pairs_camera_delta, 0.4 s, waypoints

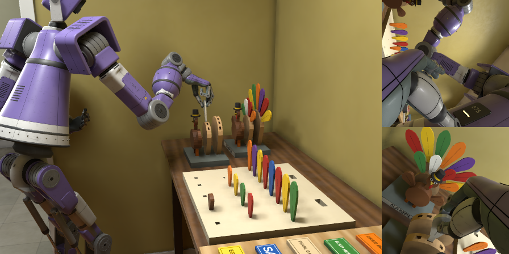R 57 -98 1670, 18 97 14, 98 -19 10, 1, tips 15 39 125, 24 55 126, 6 56 126, -10 42 56. L -483 -63 1581, 1 -48 -88, -100 -2 0, 96, tips 15 12 123, 21 -106 124, 4 -106 125, -13 -107 122. Base. Camera 583, -3 -96 -27

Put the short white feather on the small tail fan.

R: position x=+0 y=+4 z=-1 grip=-1 thumb thumb_x=+1 thumb_y=+14 thumb_z=-5 index index_x=-2 index_y=-7 index_z=-3 middle middle_x=+0 middle_y=-6 middle_z=-2 ring ring_x=+0 ring_y=+0 ring_z=+0 | L: position x=+1 y=-1 z=+0 rotation rx=+0.1 ry=+0.2 rz=-0.1 | base forward=+0 left=+0 turn_left=+0.0
